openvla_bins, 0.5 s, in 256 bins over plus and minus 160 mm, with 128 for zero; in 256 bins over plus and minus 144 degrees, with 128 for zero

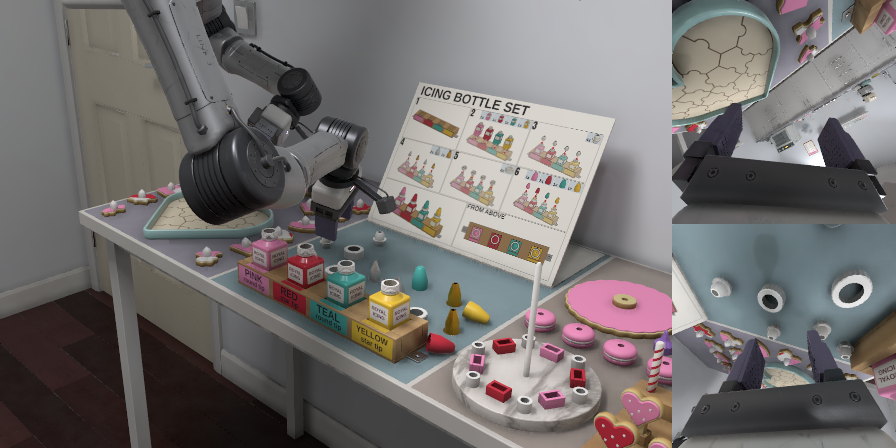R -3 -6 1319, -6 73 68, -42 60 -68, 54. L -166 -127 1448, -54 80 -28, 14 -24 -96, 94. Base. Camera 570, 0 -93 -38

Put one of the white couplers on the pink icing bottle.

118 134 172 112 109 113 146 128 128 128 128 128 128 255 128 128 128
